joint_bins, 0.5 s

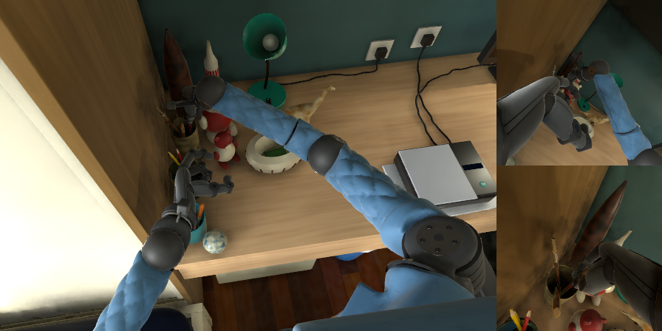R joints 64 30 -36 66 27 -77 57, 714 -359 977, 13 19 -97, 78 -62 -2, 0, tips 17 39 123, 24 53 125, 6 53 124, -13 48 121. L joints 76 9 -78 93 -134 28 -69, 483 -225 1103, -28 -92 -28, -96 26 10, 33, tips 17 -13 110, 27 -80 112, 6 -44 74, -13 -41 67. Torso joints 371. Camera 186 61 1765, 32 -42 -85, -81 -59 -1

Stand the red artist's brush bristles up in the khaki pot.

128 128 128 129 128 128 128 14 127 117 131 128 136 130 128 133 129 128 131 128 128 128 128 129 128 128 128 89 128 128 128 128 128 128 128 128 128 128 128 128 128
